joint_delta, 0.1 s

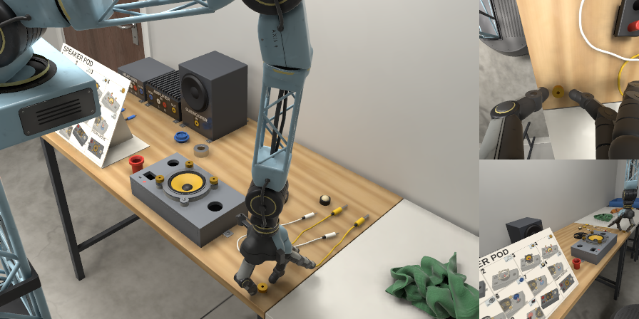R joints 46 73 1 112 7 -5 -48, 415 -344 30, 1 1 -100, 100 -8 1, 37, tips 0 -31 176, 30 122 159, 0 29 178, -30 124 157. Torso joints 883. Base. Camera -168 -977 996, 51 64 -58, 78 -62 0

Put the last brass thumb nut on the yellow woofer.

R501508500494500497501493t500505500i500502498m500495500r500500501 B500500500
